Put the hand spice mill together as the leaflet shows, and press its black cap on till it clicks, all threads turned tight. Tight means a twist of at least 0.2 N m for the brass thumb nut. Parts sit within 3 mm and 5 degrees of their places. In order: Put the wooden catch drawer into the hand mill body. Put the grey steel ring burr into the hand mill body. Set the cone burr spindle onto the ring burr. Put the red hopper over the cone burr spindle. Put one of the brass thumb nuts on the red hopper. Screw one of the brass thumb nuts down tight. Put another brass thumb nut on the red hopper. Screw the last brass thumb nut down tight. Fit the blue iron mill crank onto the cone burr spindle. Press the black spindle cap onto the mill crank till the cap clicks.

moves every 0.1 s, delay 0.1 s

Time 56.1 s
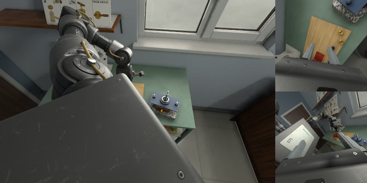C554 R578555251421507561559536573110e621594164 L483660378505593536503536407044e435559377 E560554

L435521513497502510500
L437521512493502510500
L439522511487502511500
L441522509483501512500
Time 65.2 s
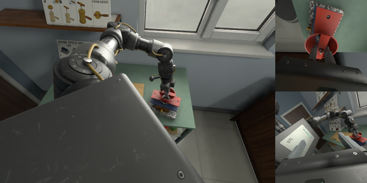C554 R578555251421507561559536573110e621594164 L548661363522597491537500593024e476574381 E560554

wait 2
L499500500
L499503500
L499505500
L500505500
L500505500
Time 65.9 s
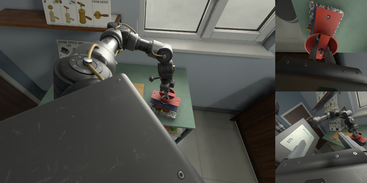C554 R578555251421507561559536573110e621594164 L547663363522597491537500593024e476575381 E560554

L500505499
L500505499
L500505500
L499505500
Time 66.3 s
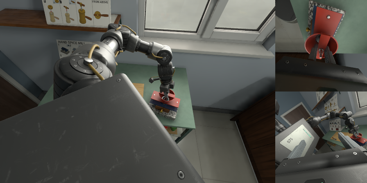C554 R578555251421507561559536573110e621594164 L547665363522597491537500593024e476576381 E560554

L499505500
L500505500
L500503500
L500499500
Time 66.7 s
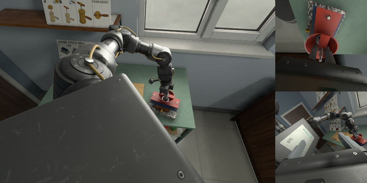C554 R578555251421507561559536573110e621594164 L547667363522597491537500593024e476577380 E560554

hold
hold
hold
hold
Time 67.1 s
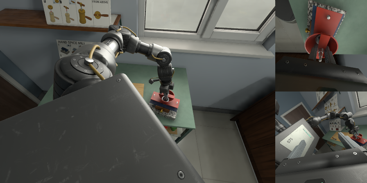C554 R578555251421507561559536573110e620594164 L547667363522597491537500593024e476577380 E560554

hold
L499499499
hold
L498499499
hold
L498499500501500499500
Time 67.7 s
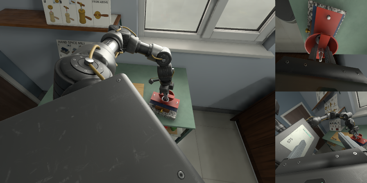C554 R578555251421507561559536573110e621594164 L547667363522597491537500593024e476577380 E560554

L499499500
hold
hold
L499500500500500500514
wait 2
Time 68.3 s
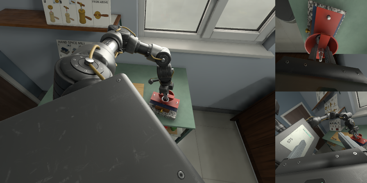C554 R578555251421507561559536573110e620594164 L547667363523597492537499593024e476577380 E560554

hold
L500500500
hold
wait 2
L499496500
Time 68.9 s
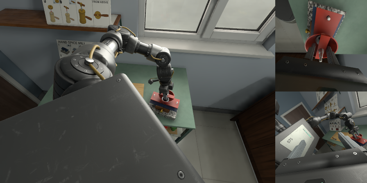C554 R578555251421507561559536573110e621594164 L547667363523597492537499593038e475577380 E560554

L498490500
L497480501
L497471501
L496464501500501500500
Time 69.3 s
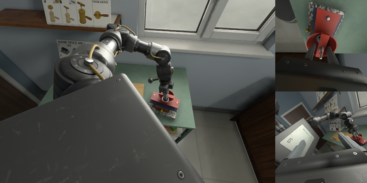C554 R578555251421507561559536573110e621594164 L546664363523597492537499593038e474575381 E560554

L496462501502502501500
L490472501506506501500
L484486501510511501503
L478500501514517502500
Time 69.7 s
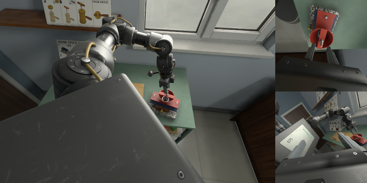C554 R578555251421507561559536573110e621594164 L544650364523597495540496592038e472569383 E560554

L475509502516520503504
L472514502515522504500
L471516501514524505500
L469517500512526506500
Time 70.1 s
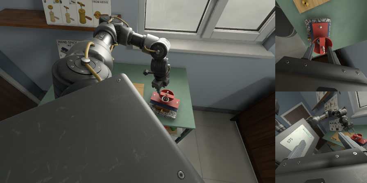C554 R578555251421507561559536573110e621594164 L535652364520598508562481576043e468569383 E560554

L469518500510526507500
L469520500509526508500
L469523499509526508500e490504498
L468527500508526509500e490506497
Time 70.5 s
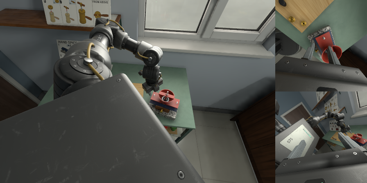C554 R578555251421507561559536573110e621594164 L523660364515597517586479547043e463571382 E560554

L469530500507525510500
L469535499505525512500
L470538499503523512500
L473541499502519510500
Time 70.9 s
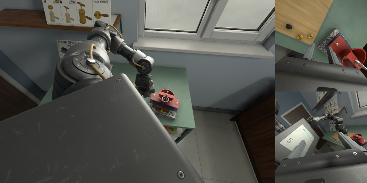C554 R578555251421507561559536573110e621594164 L511671364508597522599489513043e460575381 E560554

L479542500501513507500
L487537500501507504500
L494529501500503502500
L498519501
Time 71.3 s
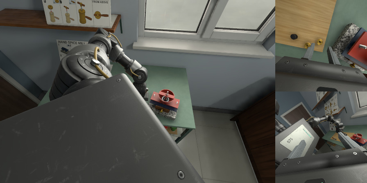C554 R578555251421507561559536573110e621594164 L502687364502597522600500493043e459582378 E560554

L500510502
hold
hold
hold
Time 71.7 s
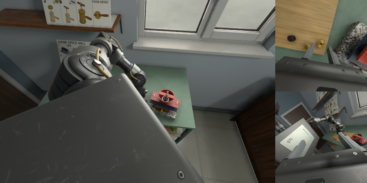C554 R578555251421507561559536573110e621594164 L502693364501597522600501492043e460584377 E560554

L500505501
L500510503
L500516504
L500519505500501499500
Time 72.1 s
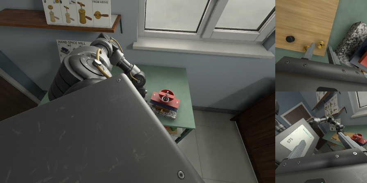C554 R578555251421507561559536573110e621594164 L502695365501597522600501492043e460585377 E560554

L499516504
L499510503
L500504500
L500502499
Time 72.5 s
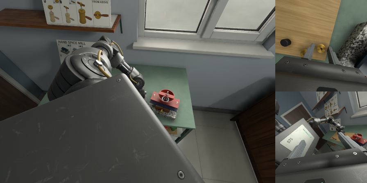C554 R578555251421507561559536573110e621594164 L502701366502597522600500491043e460588376 E560554

hold
L500500500500499500470
hold
hold
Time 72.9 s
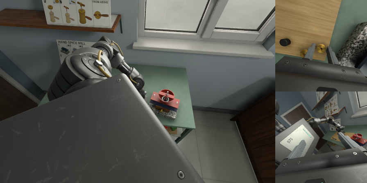C554 R578555251421507561559536573110e621594164 L501701366502597522600500492031e460588376 E560554

hold
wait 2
L500495500
L500489500
L500476500e497485506
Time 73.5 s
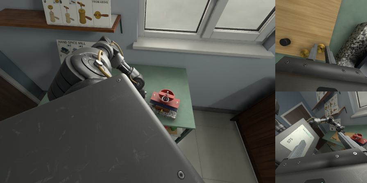C554 R578555251421507561559536573110e621594164 L502701366502597522600500492026e460588376 E560554

L500466500e496479508
L502456501
L505451502500499501500
L514447503500496501500
